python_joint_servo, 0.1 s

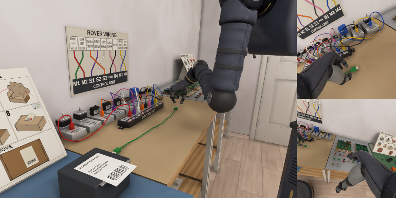R joints 86 82 -90 117 99 -46 14, 466 -274 290, -13 32 -94, 92 39 0, 96, tips 15 -12 123, 21 106 124, 4 106 125, -13 107 122, -28 104 102. L joints -5 8 -21 115 154 87 -107, 443 196 53, 13 -11 -98, -64 -77 0, 12, tips 15 -28 124, 15 -66 125, 7 -44 74, -10 -40 66, -21 -39 59. Torso joints 813. Base. Camera -440 760 335, 88 -39 -25, -40 -92 2
right.servo_j([1.499, 1.431, -1.578, 2.037, 1.726, -0.804, 0.238])
right.gripper.move(0.096)
right.move_thumb(0.015, -0.012, 0.123)
right.move_index(0.021, 0.106, 0.124)
right.move_middle(0.004, 0.106, 0.125)
right.move_ring(-0.013, 0.107, 0.122)
right.move_little(-0.028, 0.104, 0.102)
left.servo_j([-0.082, 0.146, -0.364, 2.014, 2.683, 1.525, -1.876])
left.gripper.move(0.012)
left.move_thumb(0.015, -0.028, 0.124)
left.move_index(0.015, -0.066, 0.125)
left.move_middle(0.007, -0.044, 0.074)
left.move_ring(-0.010, -0.040, 0.066)
left.move_little(-0.021, -0.039, 0.059)
torso.move(0.813)
base.move(0.000, 0.000, 0.000)

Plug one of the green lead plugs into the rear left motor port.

right.servo_j([1.500, 1.433, -1.578, 2.039, 1.725, -0.804, 0.241])
left.servo_j([-0.126, 0.167, -0.338, 2.037, 2.721, 1.437, -1.842])
left.gripper.move(0.015)
left.move_thumb(0.016, -0.025, 0.124)
left.move_index(0.015, -0.069, 0.125)
left.move_middle(0.006, -0.044, 0.074)
